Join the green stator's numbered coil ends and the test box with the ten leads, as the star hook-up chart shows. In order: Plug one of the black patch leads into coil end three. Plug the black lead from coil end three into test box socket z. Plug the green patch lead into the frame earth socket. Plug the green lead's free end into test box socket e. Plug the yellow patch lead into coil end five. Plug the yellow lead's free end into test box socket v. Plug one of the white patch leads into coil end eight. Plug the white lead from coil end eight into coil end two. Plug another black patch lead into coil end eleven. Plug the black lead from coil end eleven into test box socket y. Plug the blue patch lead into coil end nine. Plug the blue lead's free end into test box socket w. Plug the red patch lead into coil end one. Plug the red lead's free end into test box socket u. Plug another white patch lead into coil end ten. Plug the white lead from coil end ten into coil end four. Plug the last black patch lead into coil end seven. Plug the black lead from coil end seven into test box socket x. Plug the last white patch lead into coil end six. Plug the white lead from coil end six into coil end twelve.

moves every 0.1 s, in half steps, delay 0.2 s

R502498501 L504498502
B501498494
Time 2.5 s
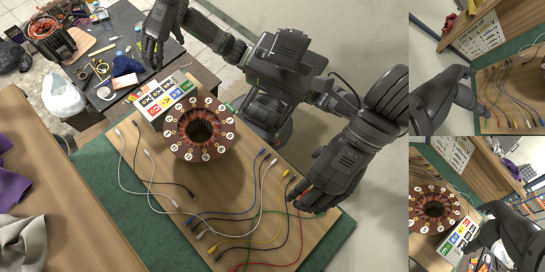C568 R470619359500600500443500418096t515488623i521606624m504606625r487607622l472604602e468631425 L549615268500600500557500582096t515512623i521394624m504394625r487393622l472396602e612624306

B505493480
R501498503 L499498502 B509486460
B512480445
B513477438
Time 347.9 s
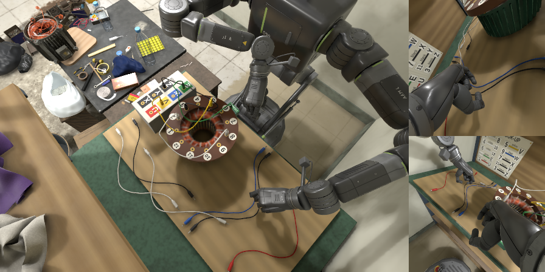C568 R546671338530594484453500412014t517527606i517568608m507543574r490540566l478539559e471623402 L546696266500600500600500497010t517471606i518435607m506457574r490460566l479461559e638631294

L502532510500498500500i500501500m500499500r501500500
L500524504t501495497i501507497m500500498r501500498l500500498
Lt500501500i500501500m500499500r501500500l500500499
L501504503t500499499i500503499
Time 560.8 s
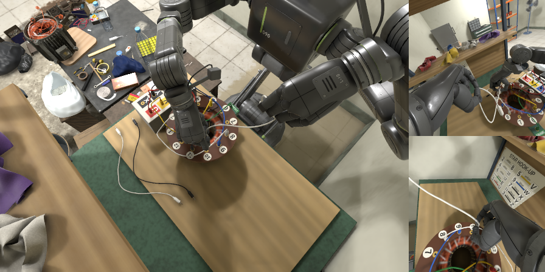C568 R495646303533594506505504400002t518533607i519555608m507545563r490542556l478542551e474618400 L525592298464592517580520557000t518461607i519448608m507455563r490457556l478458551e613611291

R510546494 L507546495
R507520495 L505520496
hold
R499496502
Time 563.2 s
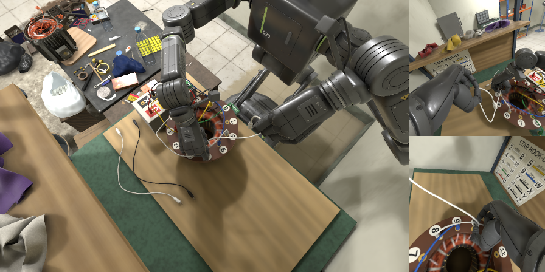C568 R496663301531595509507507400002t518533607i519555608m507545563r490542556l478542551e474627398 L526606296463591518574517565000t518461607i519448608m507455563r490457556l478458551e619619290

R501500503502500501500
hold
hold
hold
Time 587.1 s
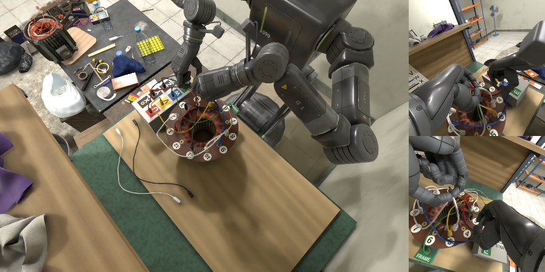C568 R484648354522594476423502436004t518533606i518560608m507543574r490541563l479540558e454612451 L494631339474591531594517529000t518461607i519448608m507455563r490457556l478458551e587629291

R514478546t499497499e507492542 L490452506499492502500
R512488524t500499499r500499501
L500490500
hold
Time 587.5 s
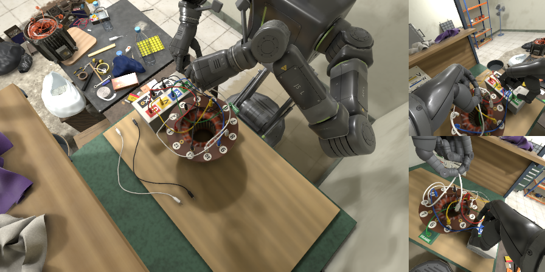C568 R486642366524594476431499427014t517526607i517567608m507543574r490541566l478539560e455611465 L490619340471591529592518536000t518461607i519448608m507455563r490457556l478458551e581620293

L503498499
hold
hold
hold
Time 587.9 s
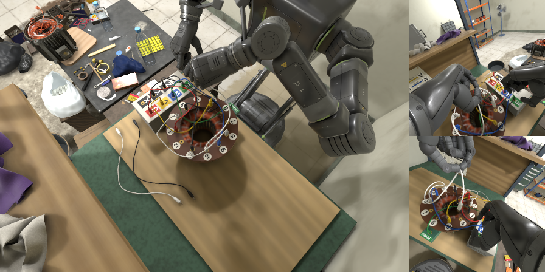C568 R486642366524594477431500427014t517526607i517567608m507543574r490540566l478539560e455611465 L490619340471591529592518536000t518461607i519448608m507455563r490457556l478458551e581620293

L504498500
hold
hold
hold
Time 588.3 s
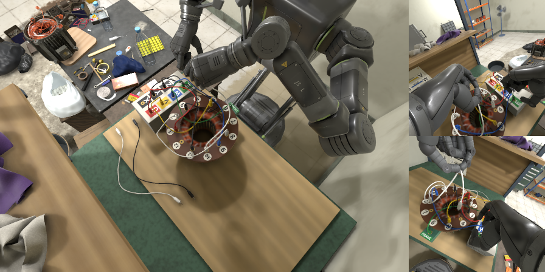C568 R486642366524594477431500427014t517526607i517567608m507543574r490540566l478539560e455611465 L490619340471591529592518536000t518461607i519448608m507455563r490457556l478458551e581621293

R498498478501506494500
R497498453504510488500
R499498436505512487500
R506498433504512488500
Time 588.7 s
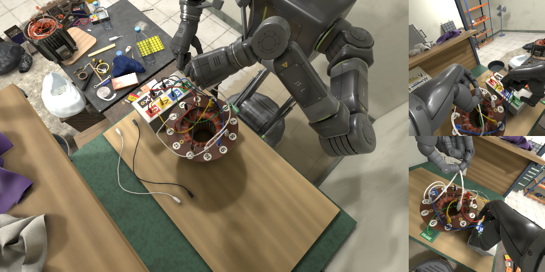C568 R486641363526594476430502429014t517526607i517567608m507543574r490540566l478539560e455610460 L491619340471591529592518536000t518461607i519448608m507455563r490457556l478458551e581621293

R517496446
R527494458501504498500t500501500
R529494470i500499500
R525494477
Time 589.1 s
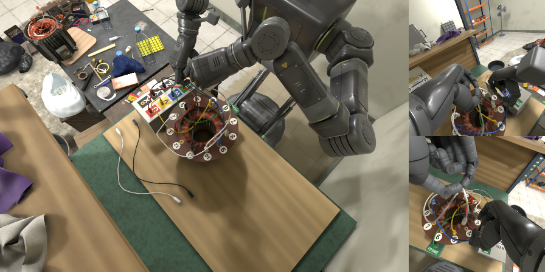C568 R487642352531592477426509434014t517526607i517567608m507543574r490540566l478539560e455609450 L490619340471591529592517536000t518461607i519448608m507455563r490457556l478458551e581621293

R514496487
hold
hold
hold
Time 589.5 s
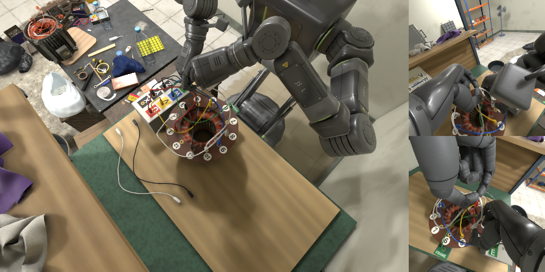C568 R491641346531592477425509434013t517527607i517566608m507543574r490540566l478539560e456607442 L491619340471591529592518536000t518461607i519448608m507455563r490457556l478458551e581620293

hold
hold
R502502501t500501499i500499499
R503506499t500505498i501495498m500500499r500500498l501500498
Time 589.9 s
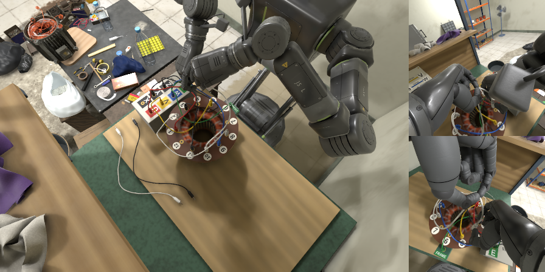C568 R491641347531592477425509434013t517527607i517566608m507543574r490540566l478539560e456607443 L491619340471591529592518536000t518461607i519448608m507455563r490457556l478458551e582621293

Rt500504500i501495500m499500500r500501500l501500500
Rt500504501r500500501
Rt500502501i500497501m500500501r500500501l500500501
Rt500502500i500496500
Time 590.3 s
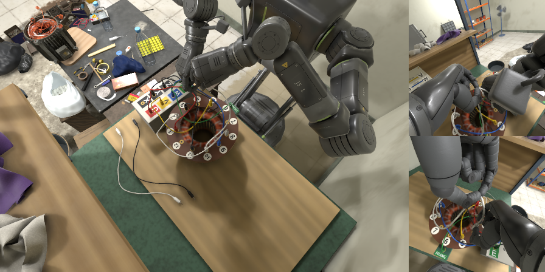C568 R491642346531592477425509434007t518531606i518562607m506543573r490540565l479539559e456608442 L491619340471591529592518536000t518461607i519448608m507455563r490457556l478458551e582621293

Rt500502500i500495501
Rt500503500i500495500
Rt500503500i501495500
Rt500500499i500498499
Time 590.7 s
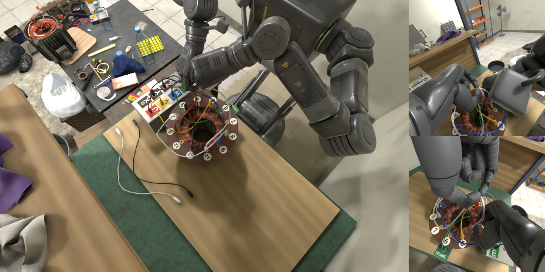C568 R491642346531592477425509434002t517533607i518558608m506543574r490540566l479539560e456608442 L491619340471591529592518536000t518461607i519448608m507455563r490457556l478458551e582621293

Rt501503497i501496497m500500499r500500499l500500499
Ri501496497m500500497r500500497l500500498
Rt501506497i501494497l500500497
Rm500500497r500500497
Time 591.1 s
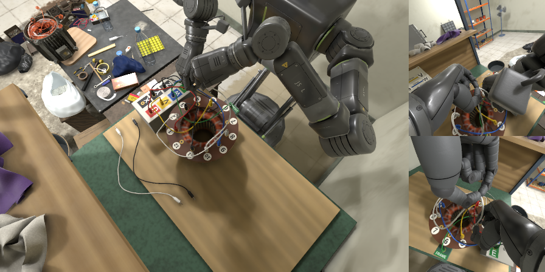C568 R491642346531592477425509434001t518534606i519556608m507543574r490540566l479539559e456608442 L491619340471591529592518536000t518461607i519448608m507455563r490457556l478458551e582621293

Rt500507497i501493497m500500497l500501498
Rt500508496i502492496r500501498l500501498
hold
Rt501510495i502491495m500501498r500501498
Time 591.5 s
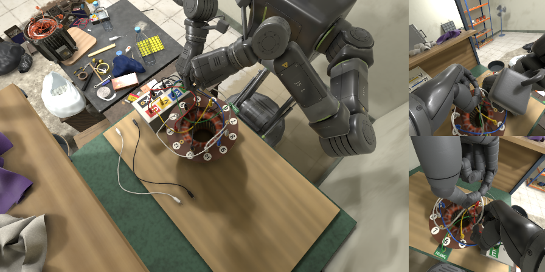C568 R491642346531592477425509434001t518534606i519556608m507543569r490540562l478540556e456608442 L491619340471591529592518536000t518461607i519448608m507455563r490457556l478458551e582621293

hold
R501498503t501511495i501489494r500501498l501500499
hold
Rt501512494i499488493m500500499l500500499
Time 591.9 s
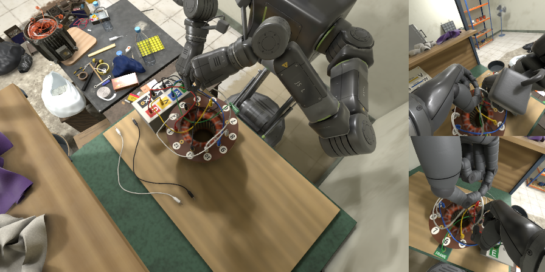C568 R491642346531592477425509434001t518534606i521556609m507544567r490541560l478540555e456608442 L491619340471591529592518536000t518461607i519448608m507455563r490457556l478458551e582621293

Rt502513493i497488492
Rt503514493i497487491m500500498r500500499l500501499
hold
Rt504515492i501485490r500500499
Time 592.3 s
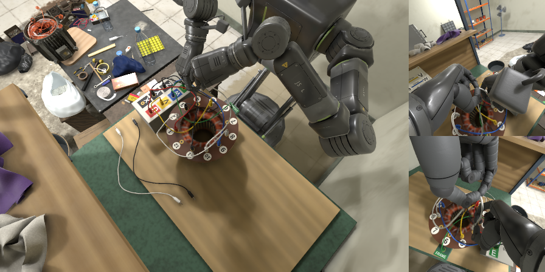C568 R491642346531592477425509434000t516535607i522555609m507544567r490542559l478540554e456608442 L491619340471591529592518536000t518461607i519448608m507455563r490457556l478458551e582621293

hold
Rt501509495i501492495
Rt499500500i501500500
Rt498499500i500501500
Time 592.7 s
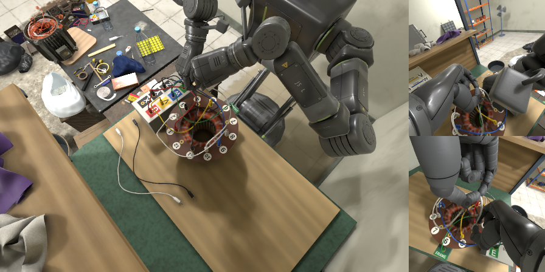C568 R491642346531592477425509434001t519534607i518555609m507544565r490542558l478541553e456608442 L491619340471591529592518536000t518461607i519448608m507455563r490457556l478458551e582621293

Rt499498500i501502500
Rt499497500i500503500
Rt500497500i500504500m500500501r500500501
Rt500493500i499510499m500499504r500499504l500499502
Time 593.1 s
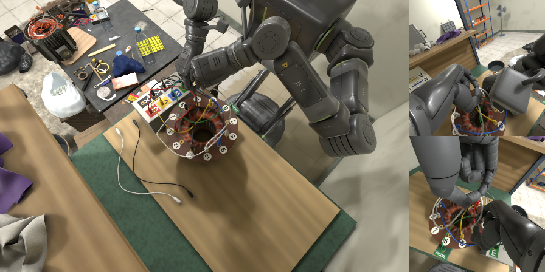C568 R491642346531592477425509434003t517532607i519557609m507544565r490542558l478541553e456608442 L491619340471591529592518536000t518461607i519448608m507455563r490457556l478458551e582621293

Rt500495500m500500506r500499505
Rt501498499i499506499m500500506r500499505l501498503
Rt500501499m500500505r500499503l501498503
Rt500501499r500500502
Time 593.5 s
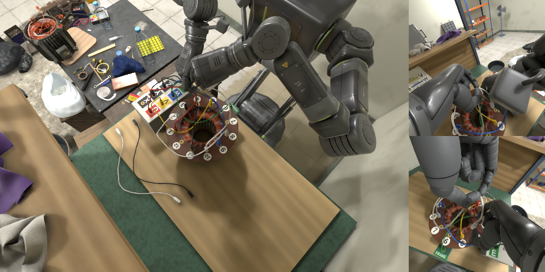C568 R491642346531592477425509434013t517527607i518566608m507544570r490541562l478540555e456608442 L491619340471591529592518536000t518461607i519448608m507455563r490457556l478458551e582621293

Ri500499500r500500502l500500502
hold
Rl500500501
Rl500500501
R503498499497500501500l500500501
R505500496495500502500
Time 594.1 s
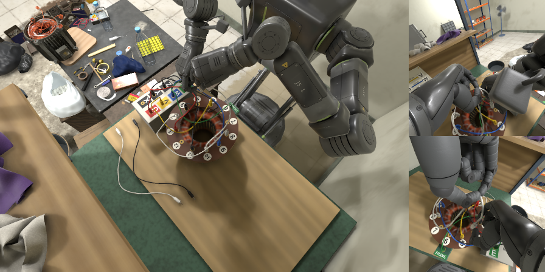C568 R491642346531592477425509434012t517528606i518566608m507543574r490540566l479539559e456608442 L491619340471591529592518536000t518461607i519448608m507455563r490457556l478458551e582621293

R505500496495500502500
hold
R503498499498500499500
R502498501
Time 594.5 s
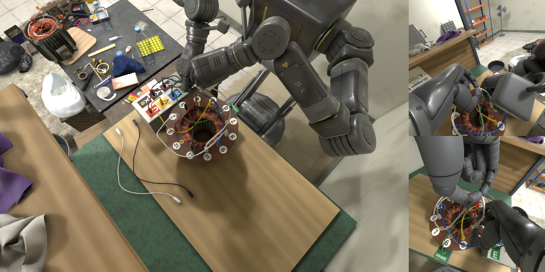C568 R492642345530592475425506434012t517528606i518566608m507543574r490540566l479539559e456608442 L491619340471591529592518536000t518461607i519448608m507455563r490457556l478458551e582621293

hold
hold
R502496501498500499500
Rt500505500i500495500e501496503
hold
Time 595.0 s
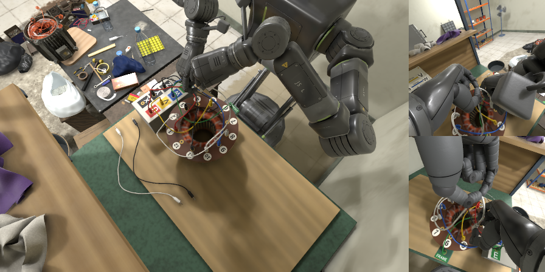C568 R492642345531592474425506434012t517528606i518566608m507543574r490540566l479539559e456609442 L491619340471591529592518536000t518461607i519448608m507455563r490457556l478458551e582621293

Ri500495500
R502498501i500495500
Rt500501500i500495500
Rt501502500i501495500
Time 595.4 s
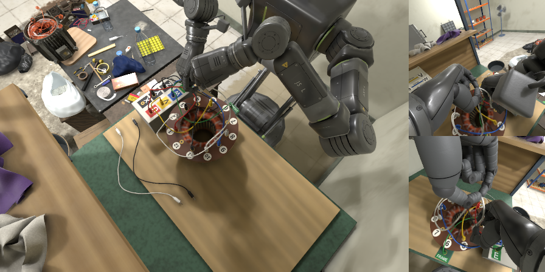C568 R492642345531591474425506434005t517532606i518561608m507543574r490540566l479539559e456608443 L491619340471591529592518536000t518461607i519448608m507455563r490457556l478458551e582620293

Rt501503500i501495500
Rt500503500i501495499
Rt500505497i501494496m500500499r500500499l500500499
Rt501511493i502489492m500500497r500500497l500500498
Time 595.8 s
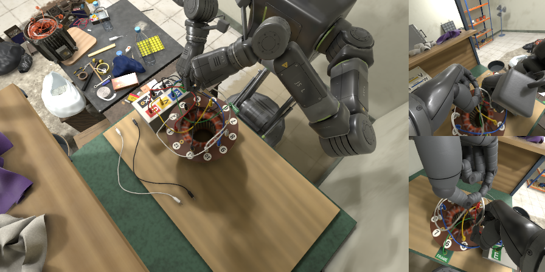C568 R492642345531591474425506434001t518534607i519556609m507543574r490540566l479539559e456608443 L491619340471591529592518536000t518461607i519448608m507455563r490457556l478458551e582620293

Rt502517489i503485488l501500497
Ri503485489m500500497r500500497l501501497
Rt502519489i503483488m500500497r500500497
Rm500500497l501501498
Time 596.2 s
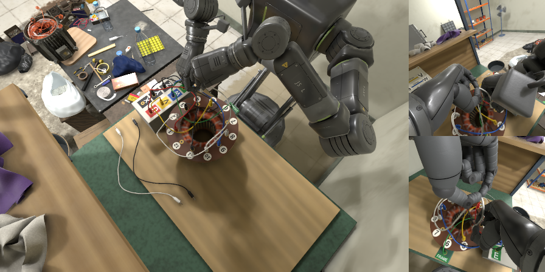C568 R492642345531591474425506434001t518534607i519556608m507543571r491540564l479539557e456608443 L491619340471591529592518536000t518461607i519448608m507455563r490457556l478458551e582620293

Rm500500497r499500497l500500498
hold
Rm500500497r500500497l500500498
R500500504502506501500 L510504503500502500500
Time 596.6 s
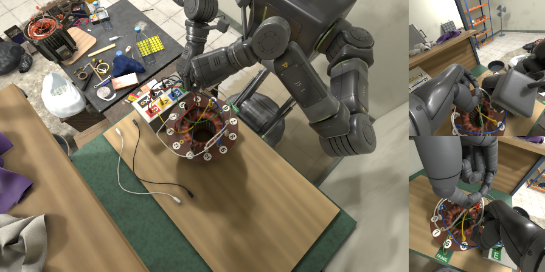C568 R492642345531591474425506434001t518534607i519555609m507544567r490540560l479540554e456608443 L491619340471591529592518536000t518461607i519448608m507455563r490457556l478458551e582620293

R500502509505518507500m500500497r500501498l500501498 L526516502500508500500
R502518510510524512500 L538540502500512500500
R504542509510522512500 L542568497500514500500
R504562505507516508500i504483489m500501499r500501499l500501499 L534582495500512500500e553552485
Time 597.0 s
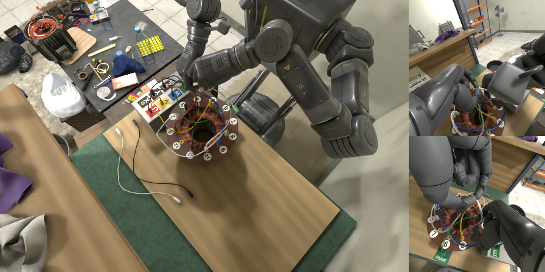C568 R491643346526593473420506440001t518534607i519555609m507544564r490541558l479540552e457607442 L493622340472591530593518533000t518461607i519448608m507455563r490457556l478458551e583622293

R501570503503510504500e499522481 L517580498
R493562501e495524493 L497564501
R482540500t502519488r499501499 L482540500
R479520500500500500500 L479520500
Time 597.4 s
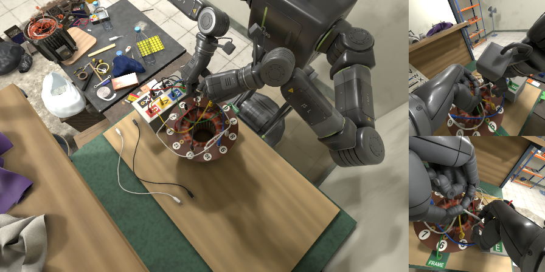C568 R491656347519595475414504448001t518534607i518555609m507544563r490542557l478542551e457608437 L499638339474591532595518527000t518461607i519448608m507455563r490457556l478458551e593632290

R488506501i504482487r500501499 L488508501
L497500501
hold
hold
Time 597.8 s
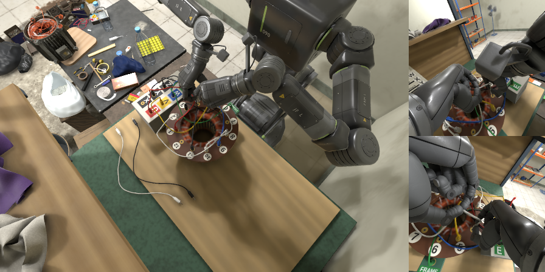C568 R488660346520595475414504449001t518534607i519555609m507545563r490542556l478542551e456611438 L496642339474591531595517527000t518461607i519448608m507455563r490457556l478458551e592635290

hold
hold
L499498502
hold
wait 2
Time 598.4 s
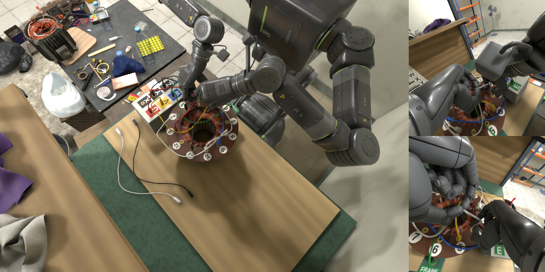C568 R488660346519595475414504449001t518534607i519555609m507545563r490543556l478542551e456611437 L496642339474591531595518527000t518461607i519448608m507455563r490457556l478458551e592635290

R501508503501500503500 L501510503
R499516502502500505500 L498524504
R499520502 L499530502
R500516500 L501526503
L502516501
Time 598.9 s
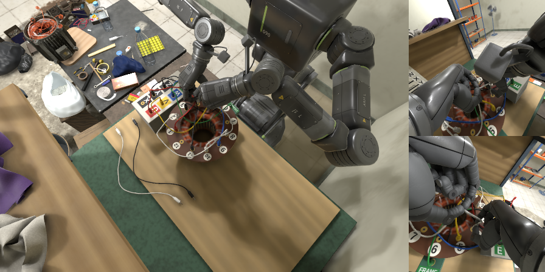C568 R488662346517596476414503448001t518534607i519555609m507545563r490543556l478542551e456612437 L495645339474591531595518527000t518461607i519448608m507455563r490457556l478458551e592637290

R503504504
hold
R501502503 L501498503
Rt502522486i504480485
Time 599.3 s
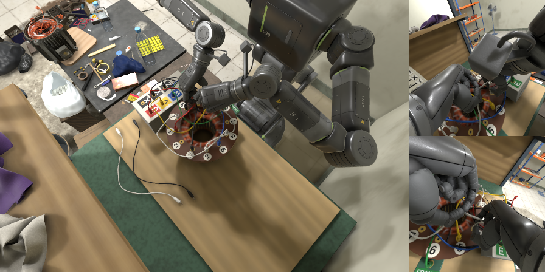C568 R488663346517595476414502449001t518534607i519555609m507545563r490543556l478542551e456613436 L495648339474591531595518527000t518461607i519448608m507455563r490457556l478458551e593638290

R501508503t504528480i506475479
R501514503t504529479i506475478
R503518504
R503520504i506474478
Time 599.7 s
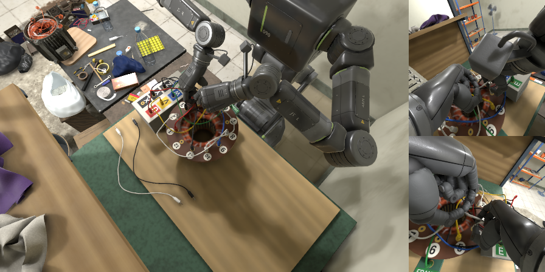C568 R488663346517595476414502449001t518534607i519555609m507545563r490543556l478542551e456613436 L495648339474591531595518527000t518461607i519448608m507455563r490457556l478458551e593638290

R504524505
R504526505
R504520505
hold
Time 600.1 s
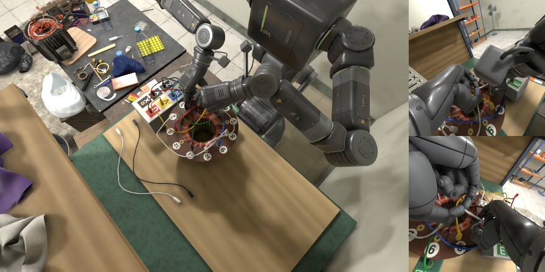C568 R488666346517595475414502449001t518534607i519555609m507545563r490543556l478542551e456615436 L495648339474591531595518527000t518461607i519448608m507455563r490457556l478458551e593638290

R504520505503500499500
L500498500
R504518505
R504506502
R502496501
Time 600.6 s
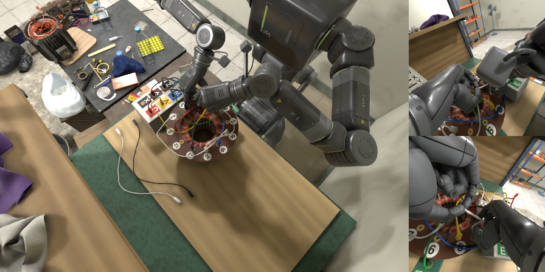C568 R488666347517595474414501449001t518534607i519556609m507545563r490543556l478542551e456615437 L495648339474591531595518527000t518461607i519448608m507455563r490457556l478458551e593638291

R502492501
hold
R502494501t503526481i506475480m500501499r499501499
Rt503522485i505478484m500501498l500501499
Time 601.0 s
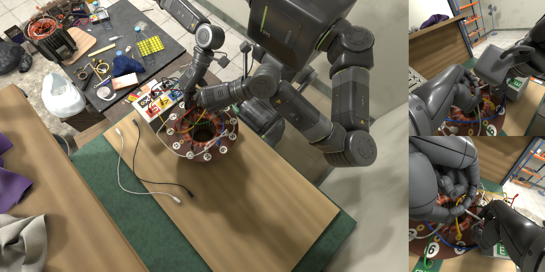C568 R488665347517596476414503449001t518535608i519556609m507545563r490543556l478542551e456615436 L495648339474591532595517527000t518461607i519448608m507455563r490457556l478458551e593638290

Rt502518488i504482488r500501498
Rt502517490i504484490r500501499
R502494501m500500501
Re503488499
R502494501i504484489r500500501l500499501
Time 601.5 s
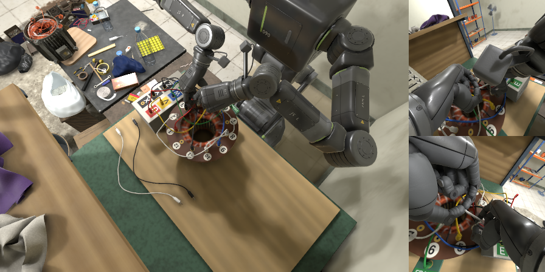C568 R488665346517596476414502449001t518534608i518555610m507546561r490544554l478543550e456614436 L495648339474591531595518527000t518461607i519448608m507455563r490457556l478458551e593638290

hold
hold
Rt503520487i504481486
Rt504523484i505478483l501500500
